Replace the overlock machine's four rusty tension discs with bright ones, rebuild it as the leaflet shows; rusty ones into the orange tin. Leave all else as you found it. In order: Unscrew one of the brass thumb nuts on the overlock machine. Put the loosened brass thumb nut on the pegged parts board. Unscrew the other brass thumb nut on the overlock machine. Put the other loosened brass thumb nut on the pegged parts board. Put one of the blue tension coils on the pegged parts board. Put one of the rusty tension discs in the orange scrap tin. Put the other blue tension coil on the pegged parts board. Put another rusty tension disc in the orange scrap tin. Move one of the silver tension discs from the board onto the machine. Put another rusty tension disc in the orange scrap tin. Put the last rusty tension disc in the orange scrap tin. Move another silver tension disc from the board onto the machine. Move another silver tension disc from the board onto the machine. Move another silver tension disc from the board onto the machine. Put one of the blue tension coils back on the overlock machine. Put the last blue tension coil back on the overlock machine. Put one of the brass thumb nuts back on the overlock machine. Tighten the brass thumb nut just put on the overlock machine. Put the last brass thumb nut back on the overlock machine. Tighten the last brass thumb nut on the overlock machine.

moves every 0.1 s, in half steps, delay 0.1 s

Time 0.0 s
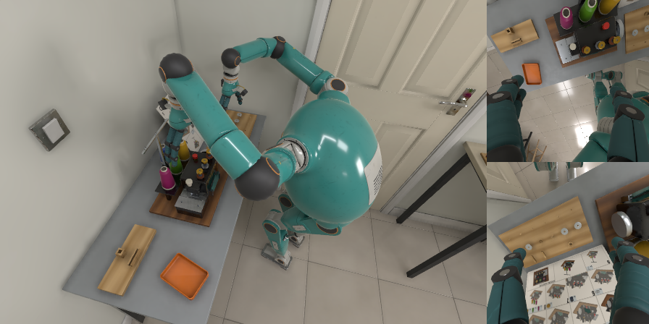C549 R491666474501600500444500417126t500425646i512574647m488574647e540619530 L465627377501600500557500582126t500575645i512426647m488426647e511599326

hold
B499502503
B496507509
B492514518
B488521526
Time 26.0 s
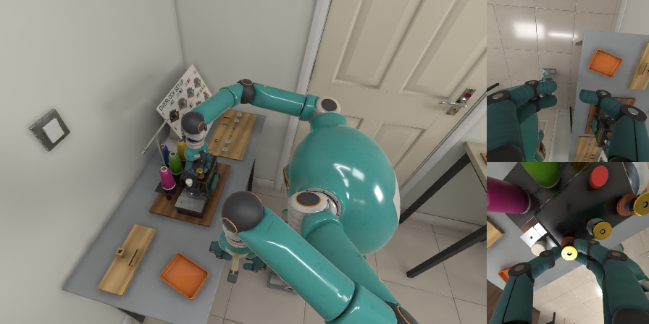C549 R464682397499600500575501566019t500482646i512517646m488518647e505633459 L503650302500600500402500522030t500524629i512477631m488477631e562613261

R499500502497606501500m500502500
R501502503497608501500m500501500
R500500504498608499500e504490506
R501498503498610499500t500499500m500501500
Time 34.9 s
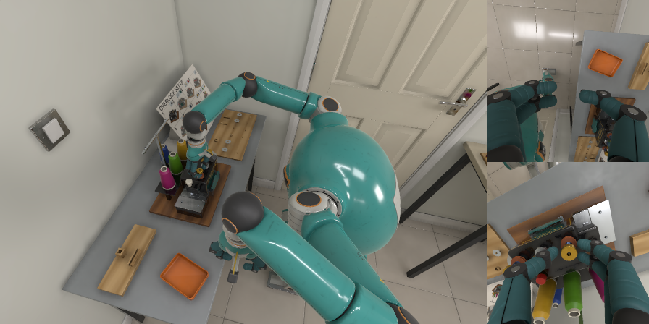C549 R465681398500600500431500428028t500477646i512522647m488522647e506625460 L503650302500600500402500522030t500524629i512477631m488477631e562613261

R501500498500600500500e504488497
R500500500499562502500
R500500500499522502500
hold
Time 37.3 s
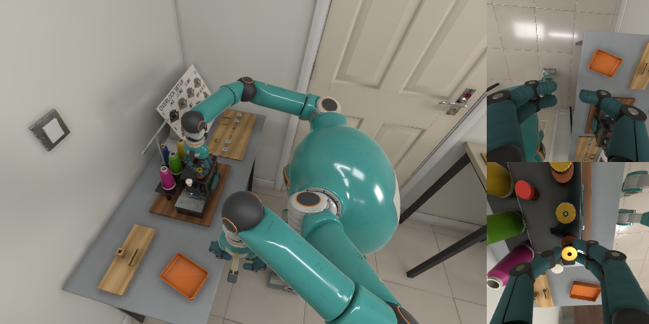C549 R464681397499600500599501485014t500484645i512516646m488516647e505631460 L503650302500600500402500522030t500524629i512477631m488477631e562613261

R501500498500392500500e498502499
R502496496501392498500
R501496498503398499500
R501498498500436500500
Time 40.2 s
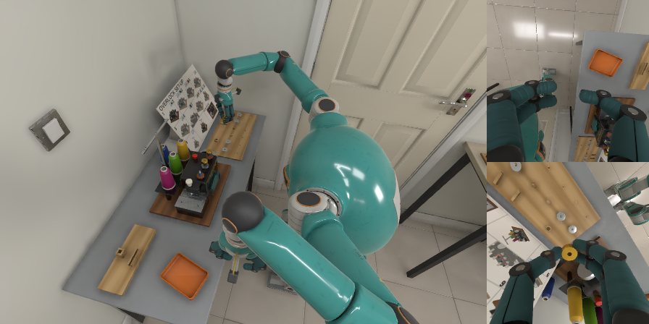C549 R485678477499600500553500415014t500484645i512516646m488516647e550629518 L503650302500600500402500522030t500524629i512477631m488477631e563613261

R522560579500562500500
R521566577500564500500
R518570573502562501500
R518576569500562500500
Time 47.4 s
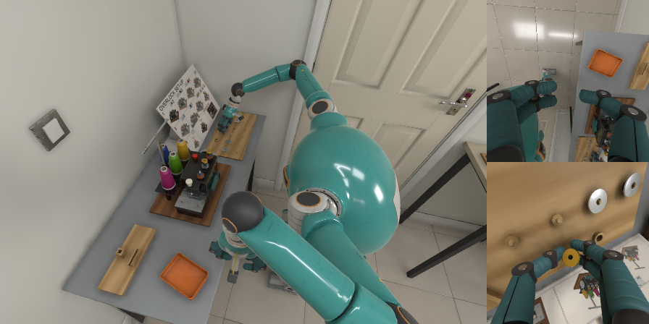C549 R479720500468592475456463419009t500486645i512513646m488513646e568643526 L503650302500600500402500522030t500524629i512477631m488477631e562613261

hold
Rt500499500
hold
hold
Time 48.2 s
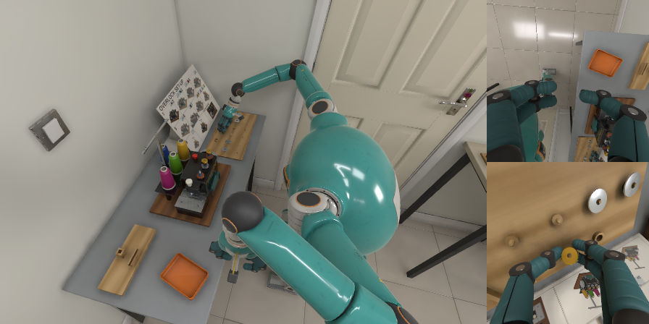C549 R479720500468592475455463419013t500484645i512515646m488515647e568643526 L503650302500600500402500522030t500524629i512477631m488477631e562613261

hold
Rt500494501i500505500
R502502501500498500500t500495501i500501500
Rt500495501
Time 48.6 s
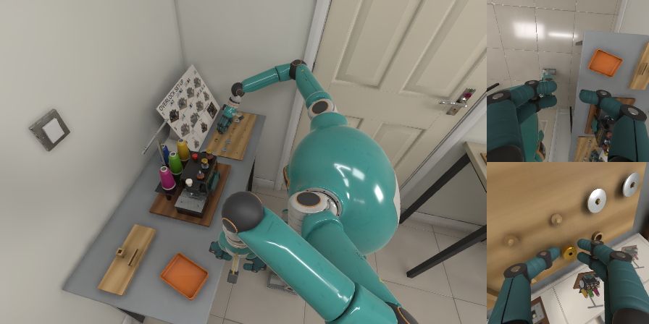C549 R479719500468592475456463418026t500479645i512523647m488522647e568643526 L503650302500600500402500522030t500524629i512477631m488477631e562613261

Rt500494501
hold
Rt500494502
Rt500494502
hold
R502496501t500493502
R502486501501500498500
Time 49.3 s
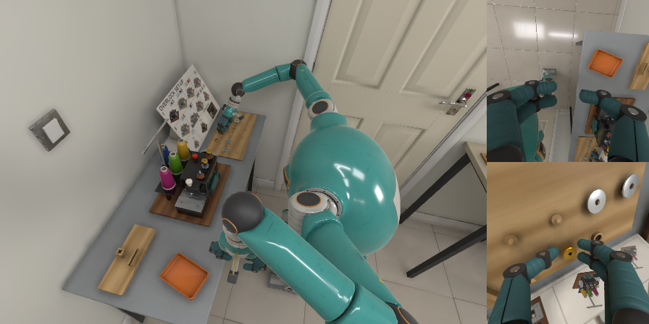C549 R479719500468592475456463418029t500476646i512522647m488522647e568642526 L503650302500600500402500522030t500524629i512477631m488477631e562613261

R500470500502500496500
R497454496505504494500t500502500
R495438487506524492500t500504499
R494428475504546491500t500504499
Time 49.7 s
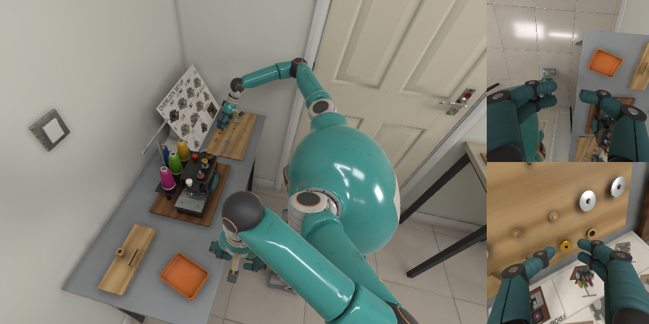C549 R479711500471593479452467419032t500473647i512522647m488522647e568640526 L503650302500600500402500522030t500524629i512477631m488477631e562613261

R497424461503562490500t500503499
R495422451503574490500e472468489
R492418443503582490500
R491416436498588490500
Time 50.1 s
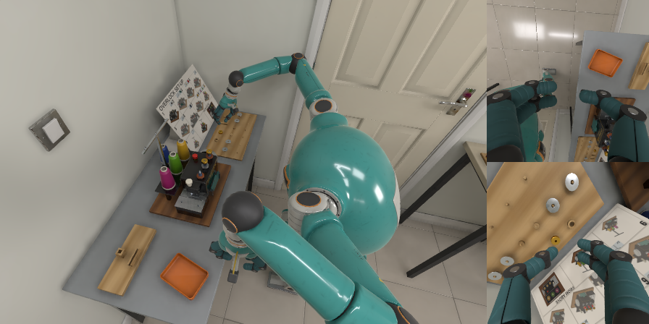C549 R478692490472596499413474457029t500476646i512522647m488523647e562633523 L503650302500600500402500522030t500524629i512477631m488477631e562613261

R489424426496592489500
R489434417496592489500
R487448407494592490500e403474444
R485460402493592492500e407470435
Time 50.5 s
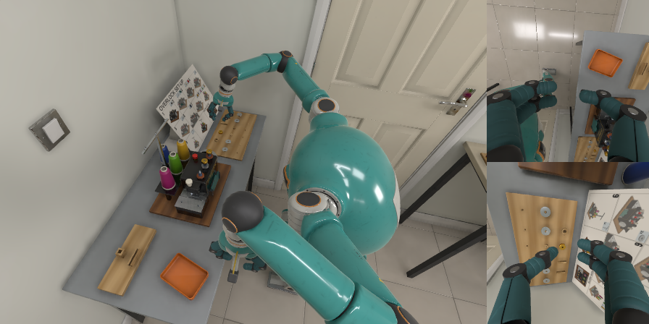C549 R476678472483598511405481523029t500476646i512522647m488523647e543628514 L503650302500600500402500522030t500524629i512477631m488477631e562613261

R487474398492592494500e415476432
R486482396489592495500e423482430
R486490396488592497500
R487498394487592498500
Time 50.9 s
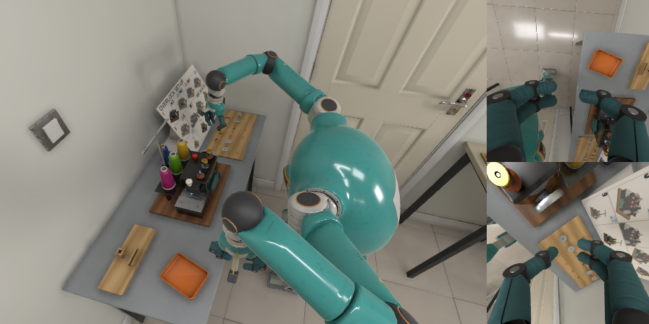C549 R474673450497599511441489580029t500476646i512522647m488523647e526623498 L503651302500600500402500522030t500524629i512477631m488477631e562613261

R488500396488592501500
R488504401488590503500
R491504418488580503500e474492457
R493502441488564506500
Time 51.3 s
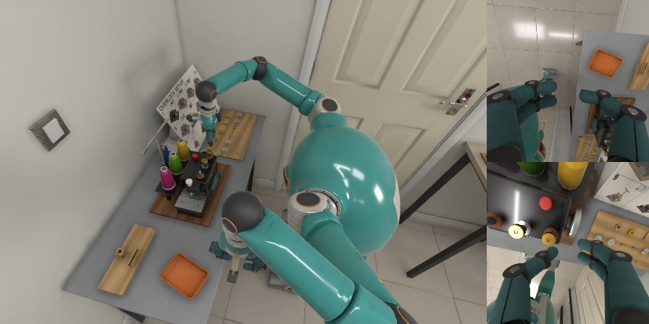C549 R472674428501600504503496600029t500476646i512522647m488523647e517622485 L503650302500600500402500522030t500524629i512477631m488477631e562613261

R496500467493540505500
R499502488496516503500
hold
R499500502
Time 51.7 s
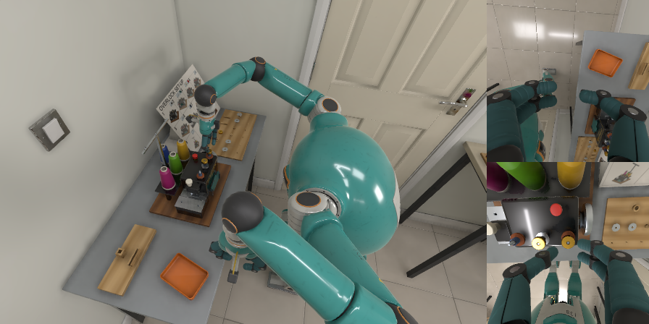C549 R471674424499600500521500598029t500476646i512522647m488523647e516622484 L503650302500600500402500522030t500524629i512477631m488477631e562613261

hold
hold
R498508499500502500500
R496518498500504500500
R496524498500506500500
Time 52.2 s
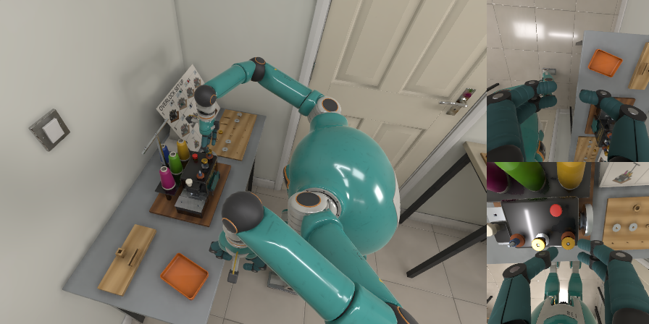C549 R471675424499600500522500598029t500476646i512522647m488523647e516622484 L503650302500600500402500522030t500524629i512477631m488477631e562613261

R498526499500506500500
R500526500
R500522500499500497500
R500516500
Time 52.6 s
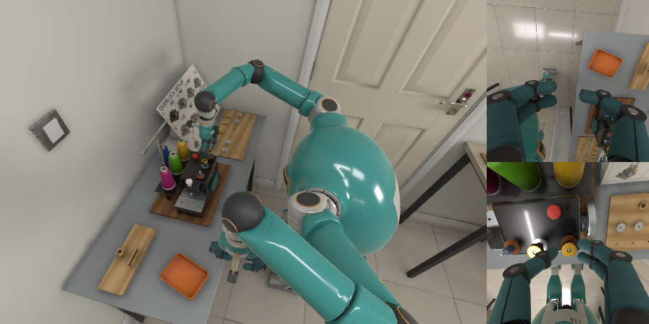C549 R471681424500600500524500597029t500476646i512522647m488523647e515626484 L503650302500600500402500522030t500524629i512477631m488477631e562613261

R500510500
hold
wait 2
Rt500505500i500495500m500494500
hold
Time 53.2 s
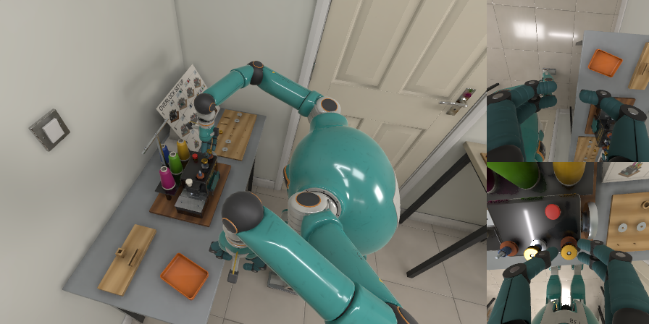C549 R471682424500600500524500597028t500477646i512522647m488522647e515626484 L503650302500600500402500522030t500524629i512477631m488477631e562613261

R498500499t500505500i500495500m500494500
Rt500505500i500495500m500494500
Rt500505500i500495500m500499500
R500500500500498500500t500505498i500496499m500495498
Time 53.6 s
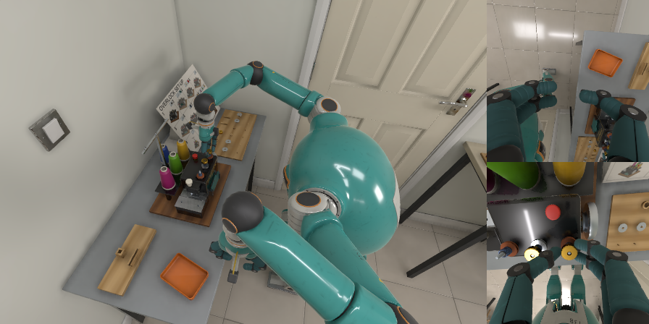C549 R471682424500600500524500597018t500482646i512517647m488517647e515626484 L503650302500600500402500522030t500524629i512477631m488477631e562613261

R500500500500494500500t500515493i500489495m500487494
R500500500500482500500t500519491i500486494m500484493
R500500500500446500500m500485494
R500498500500412500500i500486495
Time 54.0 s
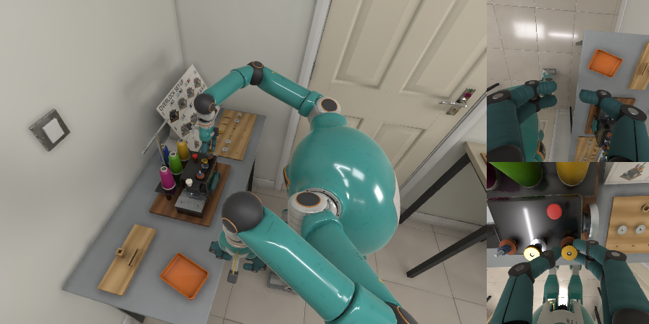C549 R471682424501600500513500599015t500484645i512516646m488515646e514627484 L503650302500600500402500522030t500524629i512477631m488477631e562613261

R500498500500394500500t500520491i500484494m500483494e499506502
R500500500500392500500t500523489i500482493m500482493
R500498500500392500500t500525487i500480492m500480492
R500498500500390500500
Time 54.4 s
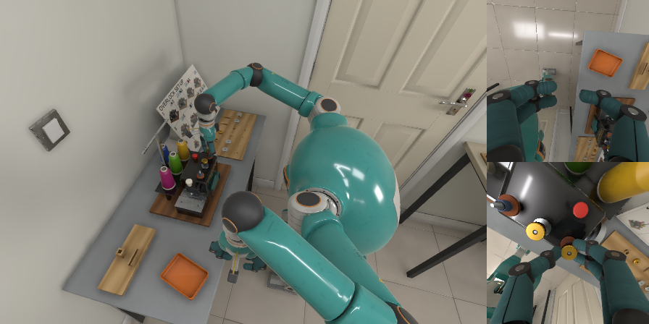C549 R471682424501600500439500580014t500484645i512515646m488514646e514630485 L503650302500600500402500522030t500524629i512477631m488477631e562613261

R500498500500390500500e501504503
R500498500500392500500
R500498500500392500500
R500498500500390500500
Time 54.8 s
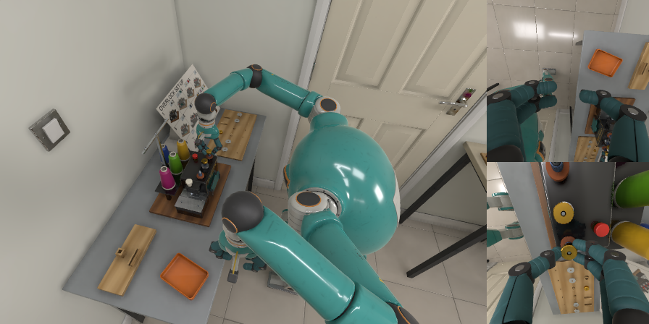C549 R471682424500600500401500510014t500484645i512515646m488514646e514632485 L503650302500600500402500522030t500524629i512477631m488477631e562613261

R500498500500390500500
R498498499501390498500e500502500
R498498499501392498500
R498498499500392500500
